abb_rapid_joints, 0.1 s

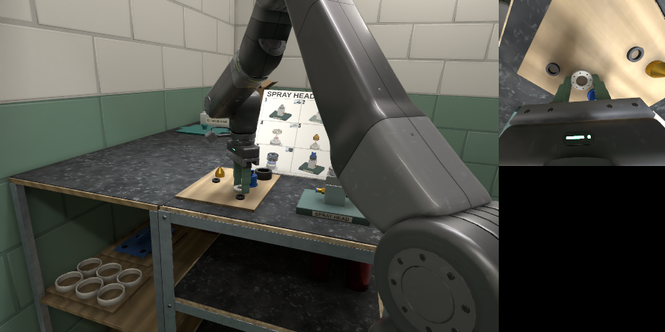R joints -18 52 67 0 61 -89, 651 119 933, 0 0 -100, 96 29 0, 40. Torso joints 491. Base. Camera -134 236 1237, 94 -16 -30, -16 -99 3
MoveAbsJ [-17.6,51.9,67.1,0.0,61.1,-89.5], vmax, fine, tool0;
g_MoveTo 40.3;
Set_torso [490.6];
Set_base [0.0,0.0,0.0];

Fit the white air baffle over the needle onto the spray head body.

MoveAbsJ [-17.6,51.1,66.6,0.0,62.4,-89.5], vmax, fine, tool0;
g_MoveTo 35.5;
Set_base [0.0,-0.2,0.0];
